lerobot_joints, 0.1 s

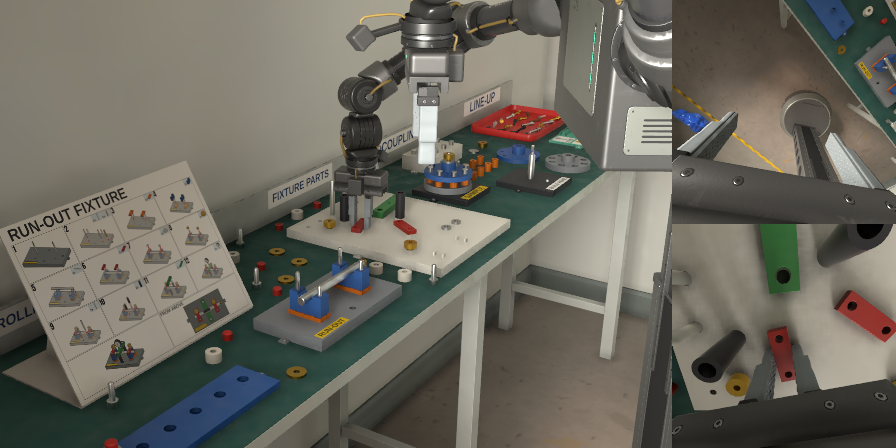R joints 65 55 -98 78 -59 -8 41, 474 -480 14, 0 0 -100, -94 33 0, 21. L joints 145 47 -124 128 -76 33 165, 400 330 442, 0 0 -100, 0 -100 0, 110. Torso joints 887. Base. Camera 486 1482 781, 2 -93 -37, -100 -2 0
{"right_j1.pos": 64.6, "right_j2.pos": 54.6, "right_j3.pos": -98.1, "right_j4.pos": 77.7, "right_j5.pos": -58.5, "right_j6.pos": -8.1, "right_j7.pos": 41.1, "right_grip.pos": 19, "left_j1.pos": 144.6, "left_j2.pos": 47.1, "left_j3.pos": -124.0, "left_j4.pos": 128.3, "left_j5.pos": -75.6, "left_j6.pos": 32.8, "left_j7.pos": 164.5, "left_grip.pos": 100, "t1.pos": 886.6, "forward.pos": 0.0, "left.pos": 0.0, "turn_left.pos": 0.0}

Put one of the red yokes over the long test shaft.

{"right_j1.pos": 64.9, "right_j2.pos": 54.9, "right_j3.pos": -98.0, "right_j4.pos": 78.3, "right_j5.pos": -59.0, "right_j6.pos": -8.2, "right_j7.pos": 41.4, "right_grip.pos": 0, "left_j1.pos": 144.7, "left_j2.pos": 47.1, "left_j3.pos": -124.0, "left_j4.pos": 128.4, "left_j5.pos": -75.6, "left_j6.pos": 32.8, "left_j7.pos": 164.5, "left_grip.pos": 100, "t1.pos": 886.7, "forward.pos": 0.0, "left.pos": 0.0, "turn_left.pos": 0.0}
